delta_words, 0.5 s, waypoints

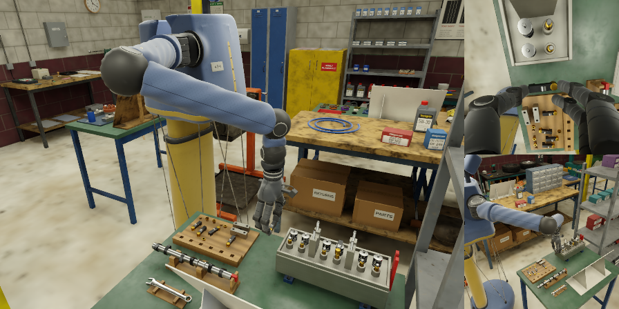R 120 628 835, 0 100 1, -61 1 -79, 47, tips 0 -35 177, 15 38 178, -15 31 177. Camera 763, -1 41 91, 100 2 0

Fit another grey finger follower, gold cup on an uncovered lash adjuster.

R right 88 up 35 near 48 tipnear 1 cw 1 close 15t500506498i500489498m500500500
